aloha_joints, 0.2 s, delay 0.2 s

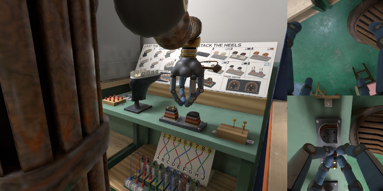R joints -1 -19 7 115 2 -96 -120, 389 -289 111, 0 0 -100, -42 91 0, 16, tips 0 -18 178, 18 0 179, 0 18 179, -18 0 179. L joints 98 -36 -52 137 -29 -110 27, 348 353 277, 0 0 -100, 0 -100 0, 195, tips 0 110 179, 110 0 179, 0 -110 179, -110 0 179. Torso joints 651. Base. Camera -295 -320 321, 92 29 -27, 30 -96 0
[1.708, -0.626, -0.902, 2.391, -0.505, -1.922, 0.470, 1.00, 0.000, 0.110, 0.179, 0.110, 0.000, 0.179, 0.000, -0.110, 0.179, -0.110, 0.000, 0.179, -0.013, -0.333, 0.118, 2.005, 0.037, -1.669, -2.100, 0.08, 0.000, -0.018, 0.178, 0.018, 0.000, 0.179, 0.000, 0.018, 0.179, -0.018, 0.000, 0.179, 0.651, 0.000, 0.000, 0.000]

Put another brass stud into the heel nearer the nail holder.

[1.708, -0.625, -0.904, 2.393, -0.506, -1.925, 0.470, 1.00, 0.000, 0.110, 0.179, 0.110, 0.000, 0.179, 0.000, -0.110, 0.179, -0.110, 0.000, 0.179, 0.068, -0.305, 0.303, 1.968, 0.088, -1.671, -2.353, 0.08, 0.000, -0.018, 0.178, 0.018, 0.000, 0.179, 0.000, 0.018, 0.179, -0.019, 0.000, 0.179, 0.650, 0.000, 0.000, 0.000]
